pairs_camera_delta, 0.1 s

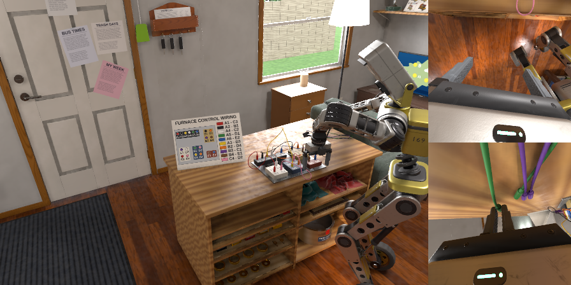R 718 -82 2200, -73 58 38, -9 46 -88, 11. L 499 110 1545, 5 89 45, 97 -15 21, 110. Base. Camera 990, -5 -89 -45

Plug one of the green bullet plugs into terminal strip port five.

R: position x=-6 y=-40 z=-29 rotation rx=+3.0 ry=-3.7 rz=-3.7 grip=-11 | L: position x=+0 y=+0 z=+0 | base forward=+0 left=+0 turn_left=+0.0
